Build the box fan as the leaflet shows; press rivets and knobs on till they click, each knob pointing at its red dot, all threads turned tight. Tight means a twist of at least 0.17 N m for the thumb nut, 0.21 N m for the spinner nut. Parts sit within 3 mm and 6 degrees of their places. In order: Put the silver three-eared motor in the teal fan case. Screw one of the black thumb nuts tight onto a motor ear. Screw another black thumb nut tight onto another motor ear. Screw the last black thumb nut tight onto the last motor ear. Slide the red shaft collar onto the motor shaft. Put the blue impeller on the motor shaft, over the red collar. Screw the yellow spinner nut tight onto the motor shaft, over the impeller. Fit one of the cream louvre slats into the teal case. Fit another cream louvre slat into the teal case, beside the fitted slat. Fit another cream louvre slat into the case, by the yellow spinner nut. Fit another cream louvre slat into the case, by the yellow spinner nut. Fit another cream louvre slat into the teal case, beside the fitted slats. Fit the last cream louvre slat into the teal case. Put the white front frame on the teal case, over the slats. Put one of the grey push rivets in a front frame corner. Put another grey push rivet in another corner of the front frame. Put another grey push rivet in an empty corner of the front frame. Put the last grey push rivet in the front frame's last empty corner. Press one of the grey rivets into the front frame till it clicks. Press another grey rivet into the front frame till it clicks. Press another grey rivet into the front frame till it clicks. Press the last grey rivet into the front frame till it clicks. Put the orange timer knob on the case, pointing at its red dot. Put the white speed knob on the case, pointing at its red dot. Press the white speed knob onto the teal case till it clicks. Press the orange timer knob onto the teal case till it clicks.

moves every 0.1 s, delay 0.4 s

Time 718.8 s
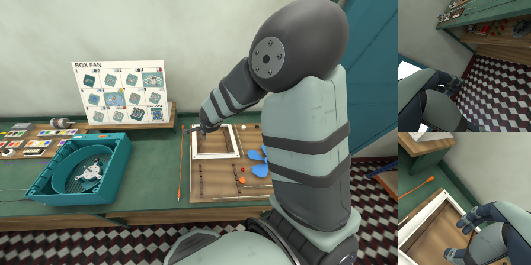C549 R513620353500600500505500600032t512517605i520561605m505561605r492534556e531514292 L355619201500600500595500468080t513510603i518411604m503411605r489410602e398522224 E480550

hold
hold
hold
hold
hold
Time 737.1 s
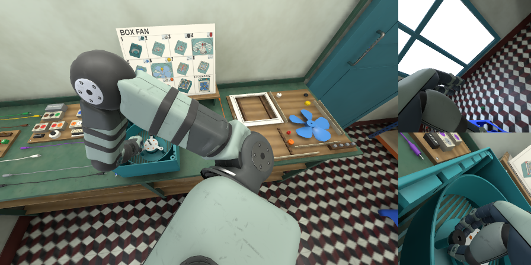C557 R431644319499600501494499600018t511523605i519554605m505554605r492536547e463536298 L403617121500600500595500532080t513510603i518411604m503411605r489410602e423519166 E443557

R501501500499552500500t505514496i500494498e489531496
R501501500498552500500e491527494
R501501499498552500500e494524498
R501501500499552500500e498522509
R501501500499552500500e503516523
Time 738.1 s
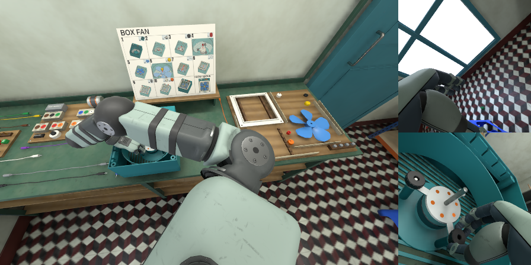C557 R431644319500600502594500467018t513524604i520554605m505554605r492536547e455561300 L403617121500600500595500532080t513510603i518411604m503411605r489410602e423519166 E443557

R501500500
hold
Rt502517494i498491497m500493497
Rt504533485i497483494m499485493r500500501
Rt507546469i496475488m499477487e495509493
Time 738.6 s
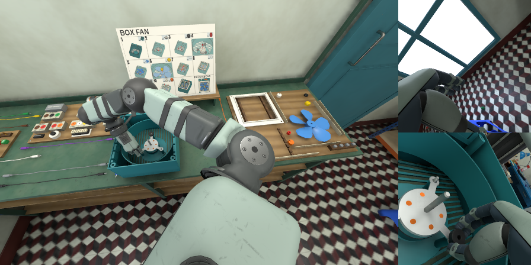C557 R431644319500600501562500421018t513524604i520554605m505554605r492536547e463562319 L403617121500600500595500532080t513510603i518411604m503411605r489410602e423519165 E443557

Rt508547467i496473487m499476486e493512491
Rt506540476i497478490m500480489e493511491
R502500499500498500500t502517494i498491497m500492497
R502500500500495500500t499499500i501500500m499500500
R501499500500478500500i502500500m499501500e492485482
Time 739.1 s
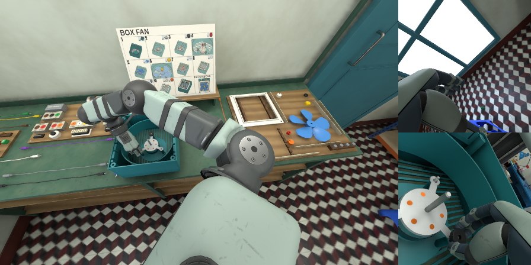C557 R431644319500600500562500421015t513526604i520554605m504553605r492536548e463564319 L403617121500600500595500532080t513510603i518411604m503411605r489410602e423519165 E443557

R502498500500459500500t499499500i501500500m500502500
R503498500501450500500i500500499
R502499500501449500500t499498500i500502500m500503500
R502499500500449500500t499495499i500505500m500506500r500499501
R502500501500449501500t499494499i500506500m501505500r500499504
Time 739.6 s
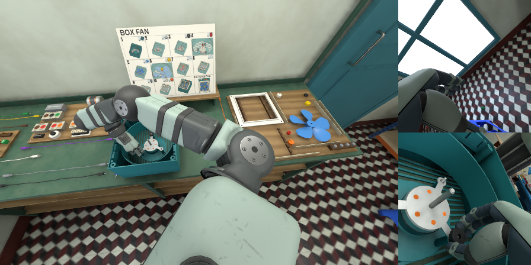C557 R431644319500600500579500438020t514524604i520557605m504555605r492536548e459563313 L403617121500600500595500532080t513510603i518411604m503411605r489410602e423519165 E443557

R502500501500449501500t499496500i500503500r500499504
R502500500500449501500r500499505e503481487
R502500499501449500500r500499504e506484503
R501499501501449500500e508486515
R500499501501448500500e510486520
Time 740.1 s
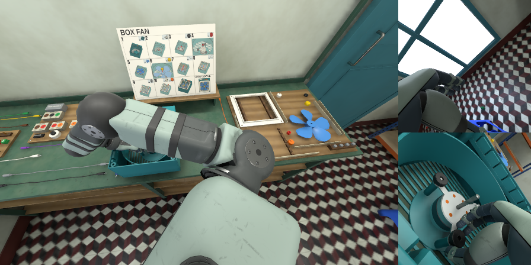C557 R431644319500600500595500530030t513518604i520562605m504561605r492535550e456552294 L403617121500600500595500532080t513510603i518411604m503411605r489410602e423519165 E443557

R500499501500448501500r500500501
R500499500500448501500
R501499500500449501500
R501499500500449501500
R501500501500449501500
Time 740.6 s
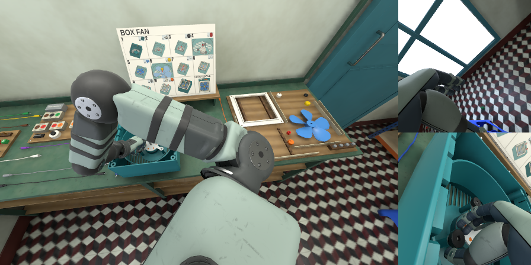C557 R432644319501600500528500596031t512517604i520562605m505561605r492534555e460543296 L403617121500600500595500532080t513510603i518411604m503411605r489410602e423519165 E443557

R501500501501453501500e522490536
R501499501501458501500
R501499501500460500500
R501498501500460500500
R500498501501459500500
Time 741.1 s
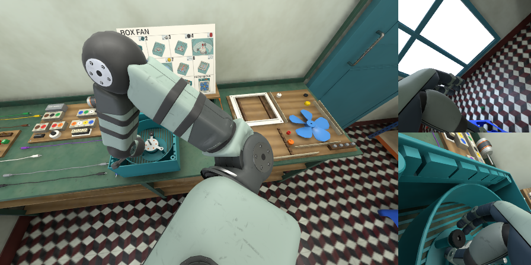C557 R431644319500600500437500578031t512517604i520562605m505561605r492534555e468532304 L403617121500600500595500532080t513510603i518411604m503411605r489410602e423519166 E443557

R500499501501456500500
R501500500500451500500
R501499500500448501500
R501499500500448501500
R501500499500448500500
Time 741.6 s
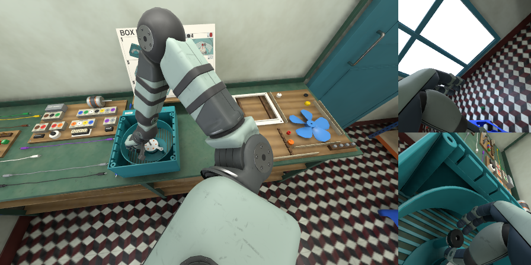C557 R431644319501600500401501513031t512517604i520562605m505561605r492534555e483531325 L403617121500600500595500532080t513510603i518411604m503411605r489410602e423519165 E443557

R502500499500448500500
R502500499500448500500
R502500499500448500500
R502499499501448500500
R502499500501449499500
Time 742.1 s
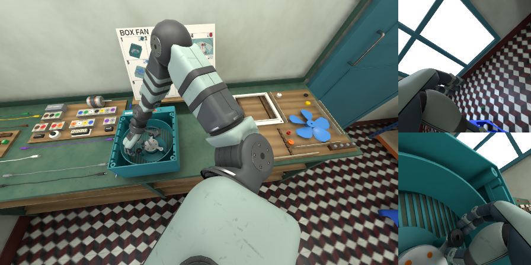C557 R431644319500600500433500426031t512517604i520562605m505561605r492534555e485538332 L403617121500600500595500532080t513510603i518411604m503411605r489410602e423519165 E443557

R502500500500464499500
R502500500500485499500
hold
hold
R502500500t500501500i500501500
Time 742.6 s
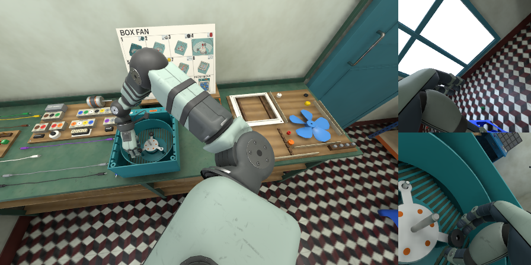C557 R431644319500600500522500402031t512517604i520562605m505561605r492534555e472548326 L403617121500600500595500532080t513510603i518411604m503411605r489410602e423519165 E443557

R502500500500502501500t500504500i500497500m500496500
Rt500505500i500496500
R502500500500502500500t500505500m500496500
Rt500504500i500496500m500496500
R501500500500506500500t500501500i500496500m500496500
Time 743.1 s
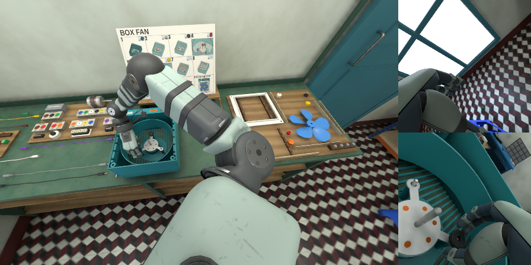C557 R431644319500600500528500404031t512518604i520562605m505561605r492534555e470550324 L403617121500600500595500532080t513510603i518411604m503411605r489410602e423519165 E443557

R501500500499524500500t500499500
R501500500499543500500t500503499i500501500m501500500
R501499500500551501500t501508498i499500500m500498499r500500499e529480518
R501499500500553501500t501512497i499498499m500496498r500500497
R500499500500553500500t502512497i500496499m500494498
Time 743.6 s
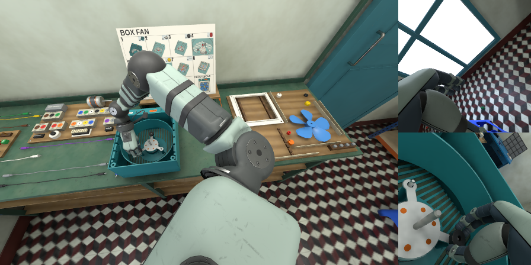C557 R431644319500600500518500402021t512522605i520556605m505555605r492534555e471549325 L403617121500600500595500532080t513510603i518411604m503411605r489410602e423519165 E443557

R500499500499553500500i500495499m500494498
R500498500500553501500t503511497i500495499m500494498r500500498
R500499500500553501500r500500498
R499499500500552500500t503512497i499495499r500500498
R499499501500550500500e485491482
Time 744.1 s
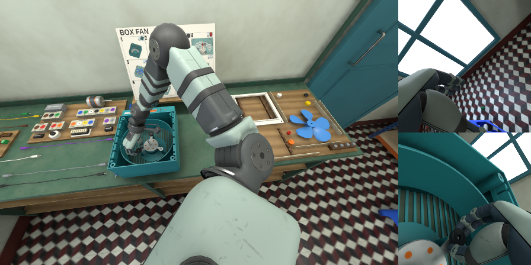C557 R431644318501600500429501430019t511524604i520556605m505555605r492534553e484539332 L403617121500600500595500532080t513510603i518411604m503411605r489410602e423519165 E443557

R500499501500546501500t502512497r500500498
R500499500500542501500
R499500500500541500500e468500464
R499500500500543500500r500501498
R500500501500544500500
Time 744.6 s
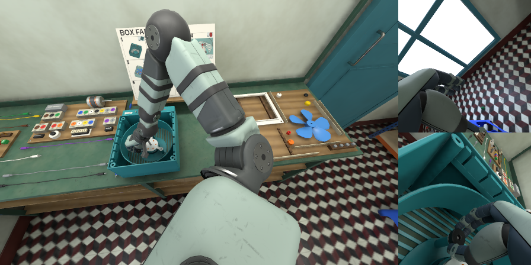C557 R431644319501600500402501519018t512524604i520555605m505554605r492534550e485533329 L403617121500600500595500532080t513510603i518411604m503411605r489410602e423519165 E443557

R500500501500548500500
R500500501500552500500
R500500501500554500500t503513497r500501499
R501500501500554500500
R501500501500554500500
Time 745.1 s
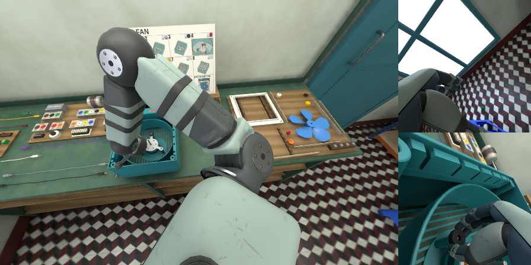C557 R431644319500600500444500583018t512524604i520555605m505554605r492535548e470533310 L403617121500600500595500532080t513510603i518411604m503411605r489410602e423519165 E443557

R501500501499554500500
R502500501499555500500
R502500501499555500500e488527489
R502501501499554500500e489525486
R501500500499553500500e492525492
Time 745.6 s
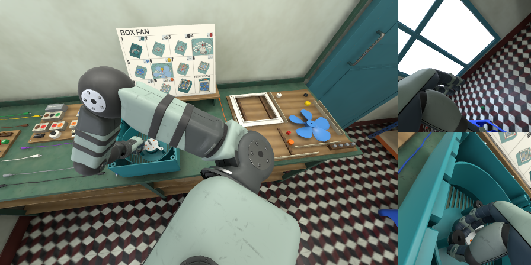C557 R431644319500600501540500592018t511523605i520554605m505554605r492536547e460543300 L403617121500600500595500532080t513510603i518411604m503411605r489410602e423519166 E443557

R501500500499553500500e496523503
R501500500498554500500e501518517
R501499500498554500500e506513529
R501499501499552500500e512508538
R501499501499535501500
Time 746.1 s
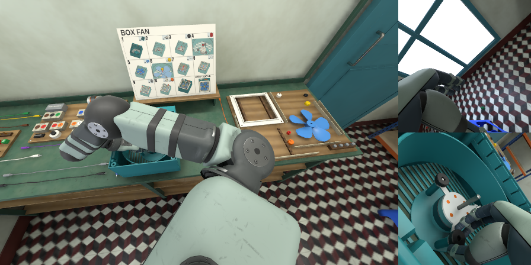C557 R432644319500600501599500515018t512523605i520555605m505554605r492536547e455557296 L403617121500600500595500532080t513510603i518411604m503411605r489410602e423519166 E443557

R502499501499515501500
hold
hold
R501499500499498501500t504511497
R502499500499493501500t501504499i500498499m500498499
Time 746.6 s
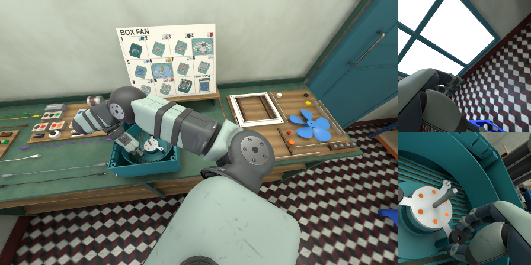C557 R431644319500600501579500439018t512524605i520555605m505555605r492536547e459562310 L403617121500600500595500532080t513510603i518411604m503411605r489410602e423519165 E443557

R502499500499475500500t499500500i499500500m500501500
R501499500500457500500t499499500i500501500
R501498500501448500500m500501500
R502499500500447500500t499499500i500501500m500501500
R502500501500447500500t499498500i500502500m500502500
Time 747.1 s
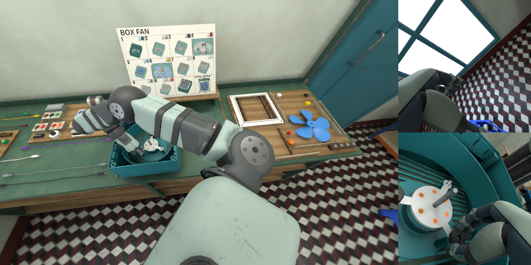C557 R431644319500600500584500445019t512523605i520555605m505555605r492536547e459562310 L403617121500600500595500532080t513510603i518411604m503411605r489410602e423519165 E443557

R502500501500447501500t500494500i500505500m500505500r500499502e503477480
R502500500500447501500r500499504e506478493
R502500500500448500500t501497500i500502500r500498506e507483507
R501500500501448500500r500498505e509487520
R500499501501447501500r500499505e511484519
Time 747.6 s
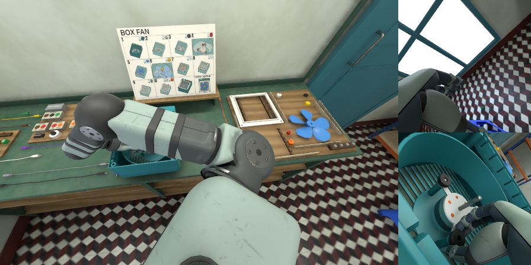C557 R431644319500600500592500538024t512521605i520558605m505557605r492536547e455552293 L403617121500600500595500532080t513510603i518411604m503411605r489410602e423519165 E443557

R500498501500446501500
R500499500500447501500
R501499500501447501500
R501499500500448501500
R501499501500452500500e521489533
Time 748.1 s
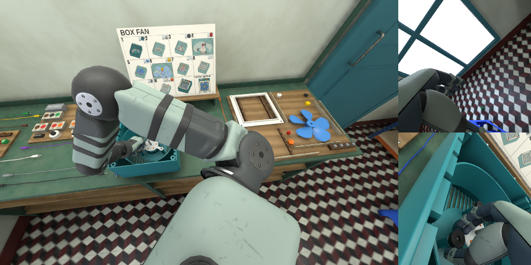C557 R431644319500600500517500599031t512517605i520561605m505561605r492533554e460542297 L403617121500600500595500532080t513510603i518411604m503411605r489410602e423519165 E443557

R500499502501457500500
R501500501500459500500
R501499500500460500500
R501498501500460501500
R500499501500457501500
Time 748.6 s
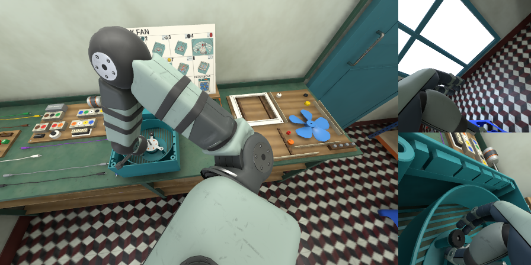C557 R431644319501600500430500571031t512517605i520561605m505561605r492534555e469532307 L403617121500600500595500532080t513510603i518411604m503411605r489410602e423519165 E443557

R501500500500454501500
R501499500500450500500
R501499500501448500500
R501499500501447501500
R501500500500446500500
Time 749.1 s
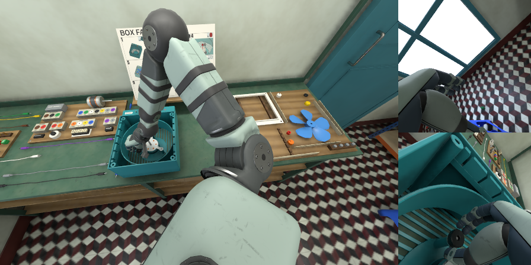C557 R431644319500600500400500502031t512517605i520561605m505561605r492534555e484532327 L403617121500600500595500532080t513510603i518411604m503411605r489410602e423519165 E443557

R502500500500446500500
R502500500500447500500
R503500499500447499500
R503500499501447499500
R502499500500459500500
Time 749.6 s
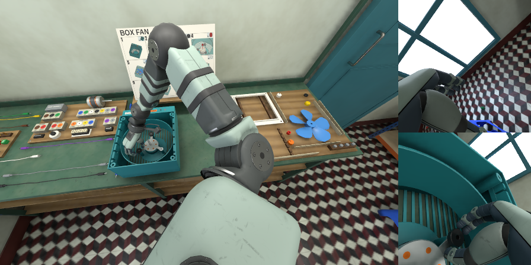C557 R431644319500600500444500417031t512517605i520561605m505561605r492534555e484539332 L403617121500600500595500532080t513510603i518411604m503411605r489410602e423519165 E443557

R502499500500480500500
hold
hold
hold
R501500500t500505500i500497500m500497500
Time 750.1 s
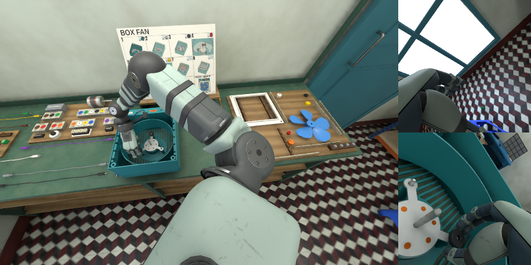C557 R432644319500600500527500404031t512517605i520561605m505561605r492534555e471549325 L403617121500600500595500532080t513510603i518411604m503411605r489410602e423519165 E443557

R500500499500501500500t500506500i500495500m500495500
R501501499500502500500t500506500
R502500500500502500500t500505500i500495500m500495500
R502500500500502500500t500503499i500499500m500499500
R501500500500506500500t501507498i500498499m500498499r500500499
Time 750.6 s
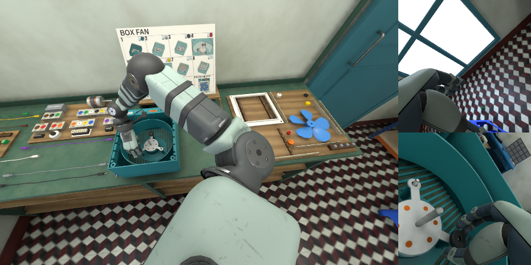C557 R432644319500600500528500404028t512519605i520559605m505560605r492534555e470550324 L403617121500600500595500532080t513510603i518411604m503411605r489410602e423519165 E443557

R501500500500524500500t501512496i500497498m500496498r500500497
R501499500499543500500i499496499e524484518
R501499499499552501500t502512497i499494499m500495498
R501499499500553501500r500500498
R500498499500553500500r500500498
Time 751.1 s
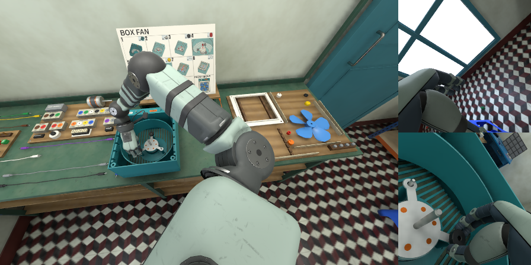C557 R431645319500600500518500402020t512523604i520555605m505556605r492534555e471550325 L403617121500600500595500532080t513510603i518411604m503411605r489410602e423519165 E443557

R499499500500553500500r500500498
R499499500500553501500r500500498
R499499501500553501500
R499499501500552501500r500501498e497490490
R499499501500551500500e488492484
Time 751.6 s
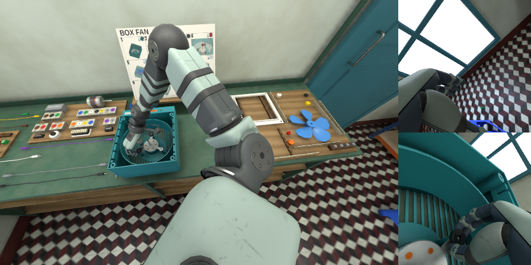C557 R431645318501600500429501430018t512524604i520554605m505555605r492534551e484539332 L403617121500600500595500532080t513510603i518411604m503411605r489410602e423519164 E443557

R500499501500547500500
R500500501500542501500
R500500501500541501500r500501499e469501465
R500500501500543500500
R500500502500545500500
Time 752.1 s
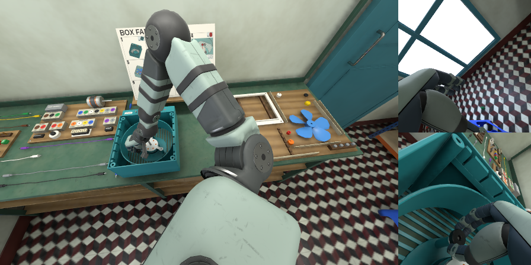C557 R431644318501600500402501520018t512524604i520554605m505555604r492534548e485533329 L403617121500600500595500532080t513510603i518411604m503411605r489410602e422519165 E443557

R500500502500548500500
R501500502500552500500
R501500502500554500500
R501500502500555500500t503513496r500501499e483525489
R502500501500555499500
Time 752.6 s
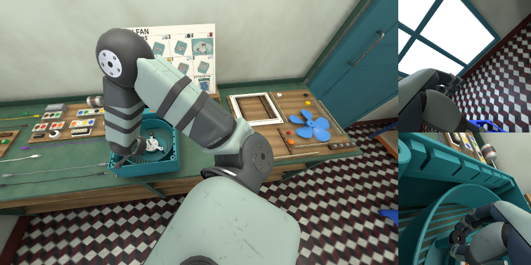C557 R431644319500600500446500584018t512524604i520554605m505555604r492535547e469533310 L403617121500600500595500532080t513510603i518411604m503411605r489410602e423519165 E443557

R502500501499555499500e486527491
R503500501499554500500
R503500501499554500500e489525488
R503500501499555500500e490523486
R502500500499554500500e492525493
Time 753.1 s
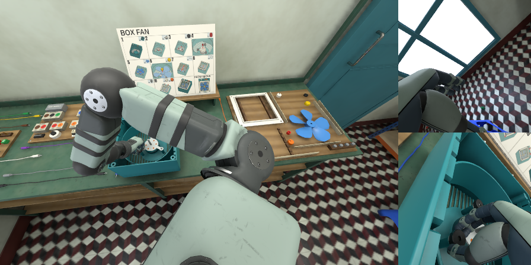C557 R431644319500600500541500591018t512524604i520554605m505555604r492536547e460544301 L403617121500600500595500532080t513510603i518411604m503411605r489410602e423519166 E443557

R502500500499554500500e496522504
R502500500498554500500e502517519
R502499500498554500500
R502499500499552500500e512510540
R501499500499536500500
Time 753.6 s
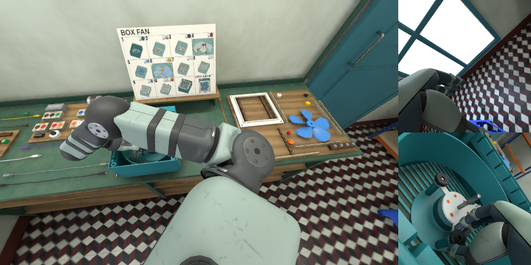C557 R432644319500600501599500513018t512524604i520554605m505554604r492536546e455557296 L403617121500600500595500532080t513510603i518411604m503411605r489410602e423519166 E443557

R502499500499515501500
Rt504512497m500496499
hold
Rt504511497m500497499
R502499500499498500500t501505499i500498499m500499499
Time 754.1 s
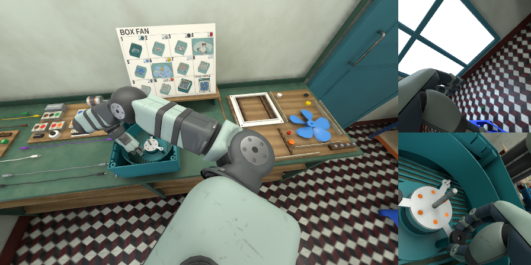C557 R431644319501600501577500436018t512524604i520554605m505555604r492536546e459562310 L403616121500600500595500532080t513510603i518411604m503411605r489410602e423519165 E443557

R502499500499495500500t499500500i499500500m500501500
R502499500500479500500t499499500i500501500
R501499500501460501500t499499500m500501500
R501498500501449501500i500501500m500501500
R502499500500447500500t499498500i500502500m500503500
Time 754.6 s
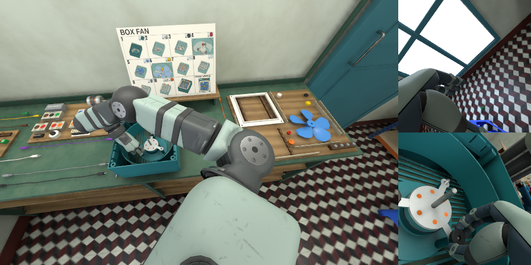C557 R431644319500600500578500437019t513523604i520555605m505555604r492536546e459562311 L403617121500600500595500532080t513510603i518411604m503411605r489410602e423519165 E443557

R502500501500447500500t499496500i500504500m500504500
R502500501500447500500i500503500m500503500
R502500500501447501500i500503500r500499502e504479488
R502500500501448501500t500499500r500499504e507482505
R501499501500447500500t501499500r500499504e509484517
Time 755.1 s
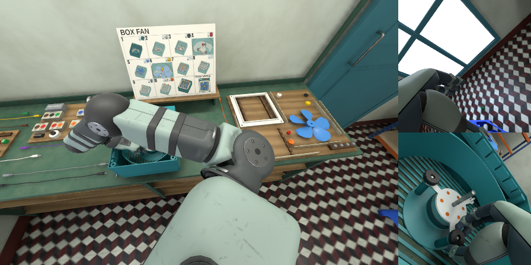C557 R431644319500600500599500513024t512521604i520557605m505558605r492536546e455555297 L403617121500600500595500532080t513510603i518411604m503411605r489410602e423519166 E443557

R500499501500447500500m500501500r500499505e511484519
R500499501501447501500r500499504
R501499500501447501500r500499504
R501499500500447501500r500499503
R501499500500447501500e517484523
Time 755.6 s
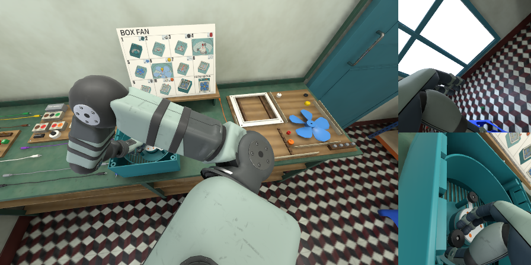C557 R432644319501600499542500591030t512518604i520561605m505560605r492535550e458544295 L403617121500600500595500532080t513510603i518411604m503411605r489410602e423519166 E443557

R501499501500451501500
R500499501500456500500
R500499501501458500500
R501499501501459501500
R501499501500460501500
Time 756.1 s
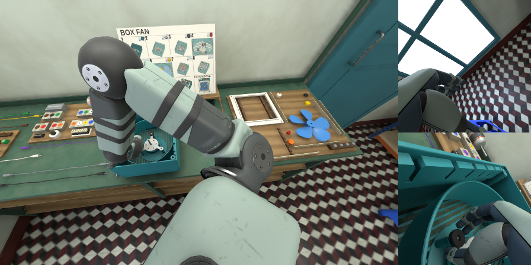C557 R431644319500600500446500584031t513518604i520561605m506561605r492534555e466533303 L403617121500600500595500532080t513510603i518411604m503411605r489410602e423519166 E443557

R501499500500458500500
R501499500500454500500
R500499500500451500500
R500499500500448501500
R501500500500446501500
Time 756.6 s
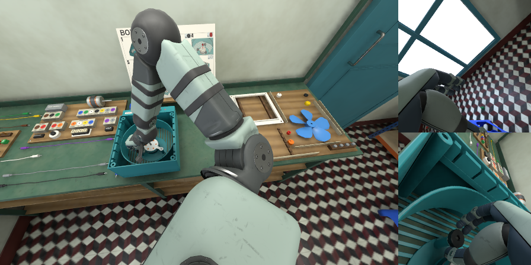C557 R431644319500600500403500523031t513518604i520561605m506561605r492534555e481531323 L403617121500600500595500532080t513510603i518411604m503411605r489410602e423519165 E443557

R502500500501446500500
R502500499501446500500
R502500499500446500500
R502500500500447499500
R502500500500447499500
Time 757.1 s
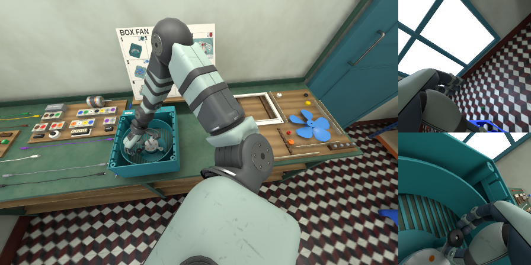C557 R431644319500600500425500434031t513518604i520561605m506561605r492534555e486537332 L403617121500600500595500532080t513510603i518411604m503411605r489410602e423519165 E443557

R502500500500455500500
R502499500500476500500
hold
hold
hold
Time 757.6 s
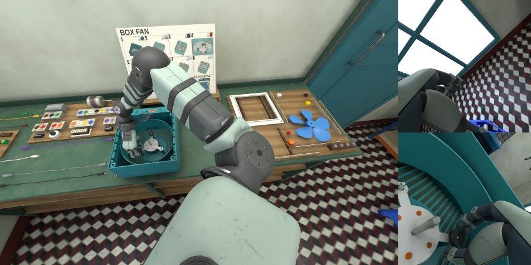C557 R431644319500600500516500401031t513518604i520561605m506561605r492534555e473548327 L403617121500600500595500532080t513510603i518411604m503411605r489410602e423519165 E443557

R502500500500500500500
Rt500501500i500499500
Rt500504500i500495500m500496501
R501500500500501500500t500505500
R501500500500502500500i500495500m500496500
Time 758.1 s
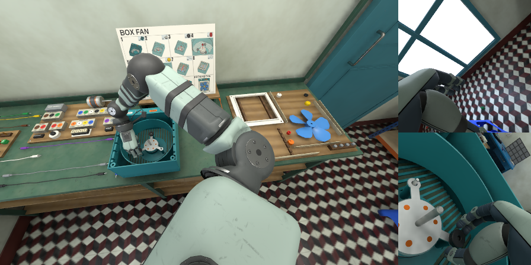C557 R431644319500600500528500404031t513518604i520561605m506561605r492534555e470550324 L403617121500600500595500532080t513510603i518411604m503411605r489410602e423519165 E443557

R501501499500502500500t500504500i500496500m500495500
R501500499500502500500i500498499m500498499
R501500500500504500500t500504499m500498499r500500498
R501500500500520501500t500505499i500498500m500498500
R501499500500539501500m500498500r500500497
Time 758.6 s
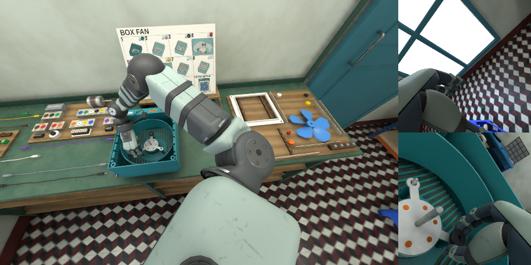C557 R431644319500600500526500404022t513522604i520556605m505557605r492534555e470550324 L403617121500600500595500532080t513510603i518411604m503411605r489410602e423519165 E443557

R502499500500550500500e527480518
R502499500499552500500t502505499i499497499
R501499500499552500500r500501499
R500499500500553500500
R500499501500553501500
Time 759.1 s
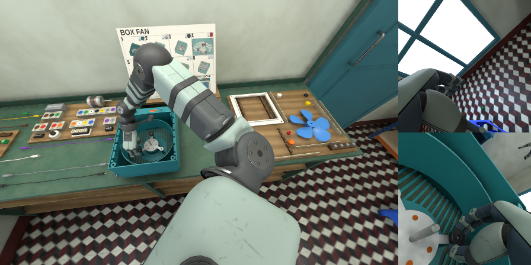C557 R431645319500600500486500401020t511523604i520555606m506555606r492534553e475546327 L403617121500600500595500532080t513510603i518411604m503411605r489410602e423519165 E443557

R500499501500552501500
R500499501500552500500t503505499m500497499r500500499
R500499501500552500500e488491483
R500500501500549501500e480494478
R500500501500544501500e474497472
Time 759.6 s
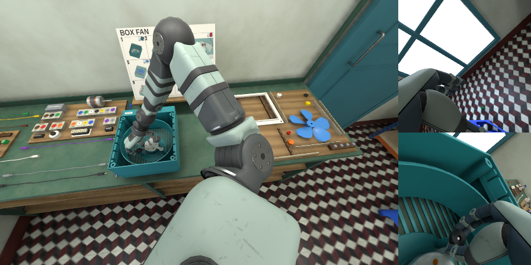C557 R431645318500600500409500458020t512523604i520555605m506556606r492535552e487537333 L403617121500600500595500532080t513510603i518411604m503411605r489410602e423519165 E443557

R500500501500541500500e472502472
R500500501500541500500
R500500501500542500500
R501500501500545500500
R501500501500549500500
